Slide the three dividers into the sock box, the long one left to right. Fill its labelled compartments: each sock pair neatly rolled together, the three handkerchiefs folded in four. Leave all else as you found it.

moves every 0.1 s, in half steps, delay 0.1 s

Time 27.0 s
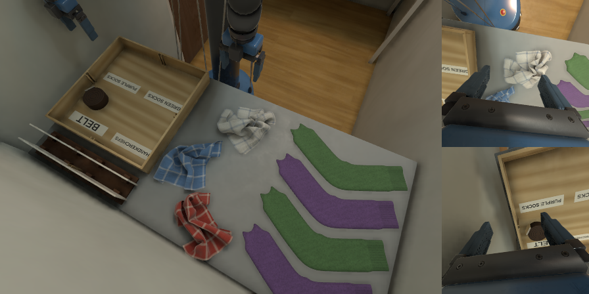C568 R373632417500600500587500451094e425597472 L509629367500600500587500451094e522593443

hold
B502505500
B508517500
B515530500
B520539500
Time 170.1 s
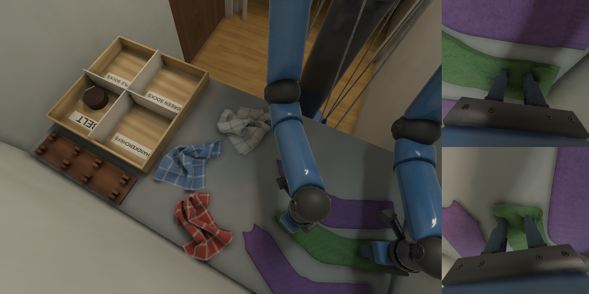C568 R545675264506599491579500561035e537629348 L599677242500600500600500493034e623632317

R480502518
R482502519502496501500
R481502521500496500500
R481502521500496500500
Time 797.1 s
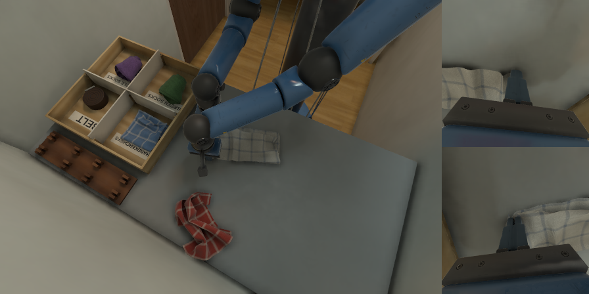C568 R487677343505600495598494482002e513618420 L482676316504600504402503517000e553599341

L498482499501500503510
L500486500501500503509
L501490503500500500516
L500492500500500500500
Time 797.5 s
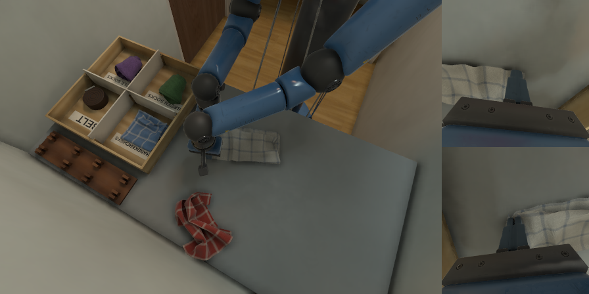C568 R487677343505600495598494482002e513618420 L482673316502600504402502518000e554600341

L498492499502500501524
L500494500
L499494502500500500522
L501496503499500502500
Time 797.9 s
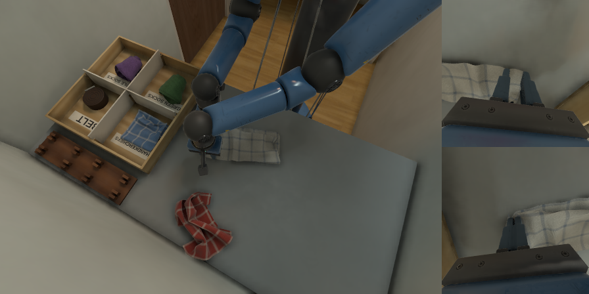C568 R487677343505600495598494482002e513617420 L482672316502600505402501518032e555601341

hold
hold
L500500500
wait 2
L502502504
L508506507503500499500
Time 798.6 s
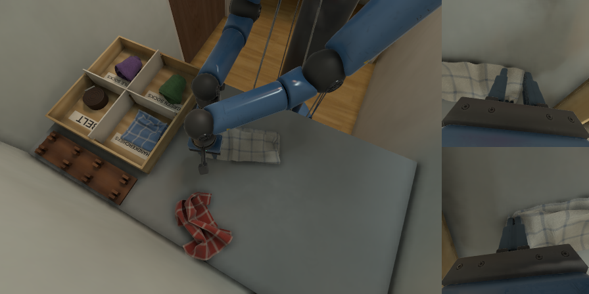C568 R487677343505600495598494482002e513617420 L482671316501600504402500518032e556601342

L509508505
L505506503502500501500
L502506501502500501500
L500508500
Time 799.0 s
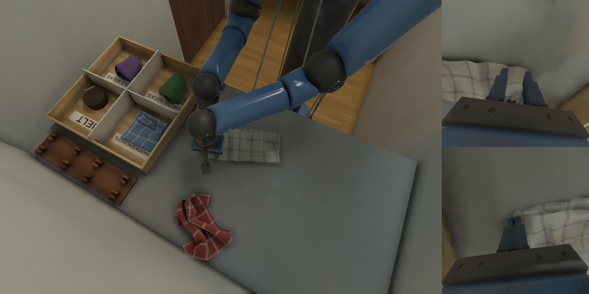C568 R487677343505600495598494482002e513617420 L484673318501600506402500518032e557602342

L498510499
L500510500
L500510500
L500512500
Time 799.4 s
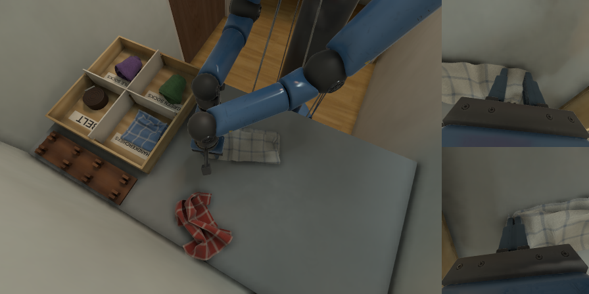C568 R487677343505600495598494482002e513617420 L484675318501600506402500518032e557602342

hold
L500502500
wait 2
L500502500
L500506500
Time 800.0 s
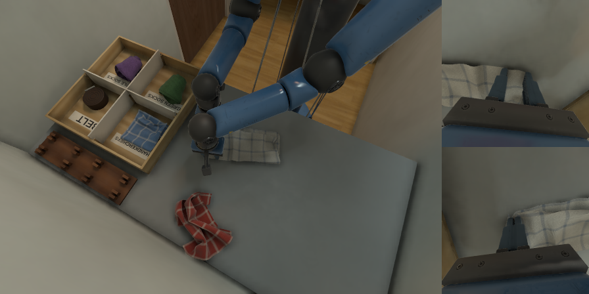C568 R487677343505600495598494482002e513617420 L484676318501600506402500518032e556602342

L500508500
L500508500
L500508500
L502510501
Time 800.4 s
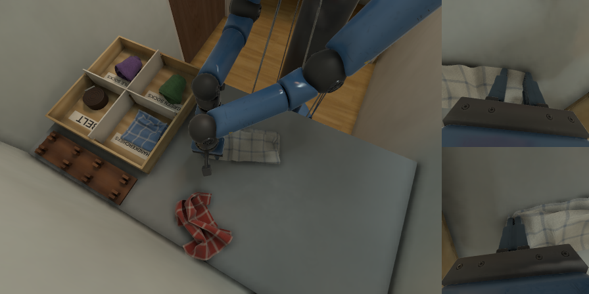C568 R487677343505600495598494482002e513617420 L484677318501600506402500518032e556601342

hold
hold
L503510499500500500493
L504508500
L507508500503500499490
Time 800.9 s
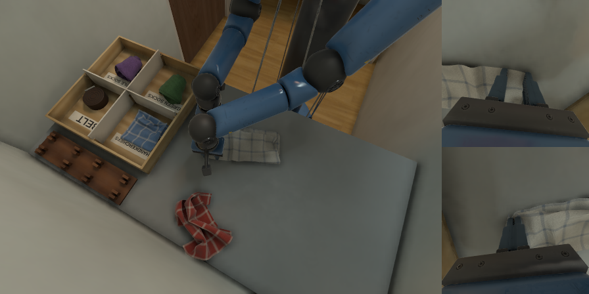C568 R487677343505600495598494482002e513617420 L484677318501600505402500518031e556602342

L510508499503500499494
L510510499500500500490
L510508499500500500495
L510508499501500498494
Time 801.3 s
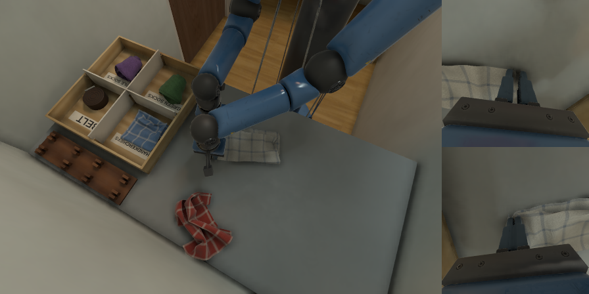C568 R487677343505600495598494482002e513617420 L485677317500600506402499518012e558603342

L513508498501500498494
L513510498501500498493
L509510501501500498494
hold
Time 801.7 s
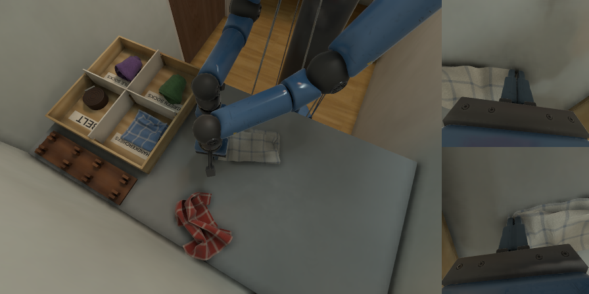C568 R487677343505600495598494482002e513617420 L486677317501600506402500517005e559603342

L504508500
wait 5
R500498500 L506500501
R502490501 L507492500
R503482499499502502500 L505484499
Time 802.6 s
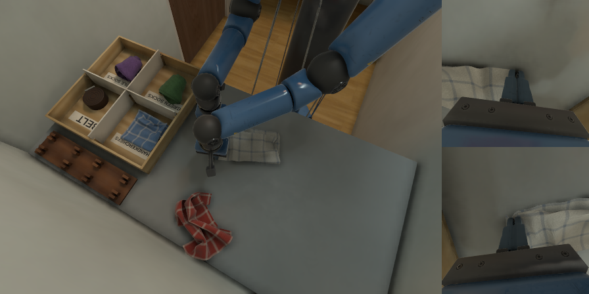C568 R487677343505600495598494482002e514618420 L487677317501600506402500517005e560604342

R505478499498502503500 L503478499
R507478500498500503500 L504478500500502500500
R507478500 L507478500
R507478500 L510476499
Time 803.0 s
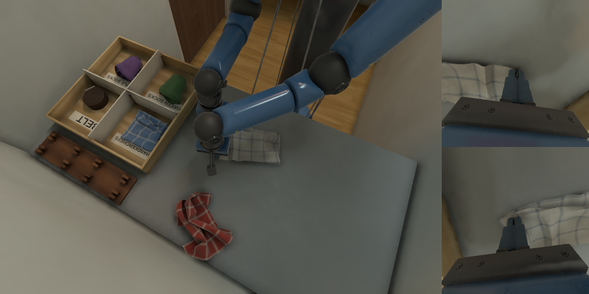C568 R488672342503600493598496482002e514617421 L488673317501600506402500518005e561605343

R513476498499498502500 L511476497501498498500
R518474497501498503500 L514474496
R523472497 L518472497499498497500
R525470496500498500500 L523472497
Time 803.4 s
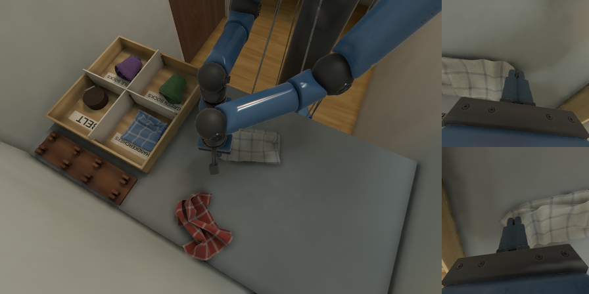C568 R491667342502600493598497482002e513617422 L491667316502600507402501517005e564606343

R525472496500498500500 L521474496
R518484497 L513482498
hold
R500500500
